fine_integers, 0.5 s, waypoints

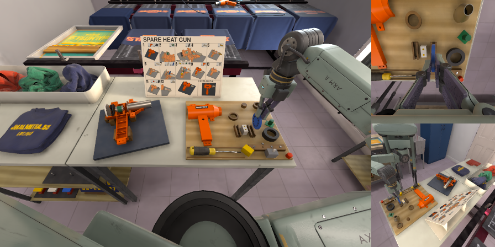R 691 -112 136, 0 0 -100, 34 -94 0, 7. Base. Head 20 50. Camera 228 26 535, 60 22 -77, 34 -94 0
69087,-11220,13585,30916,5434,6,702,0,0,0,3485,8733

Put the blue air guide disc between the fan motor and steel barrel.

68187,-5700,19733,30850,5879,43,465,-8,-12,-1,3493,8729
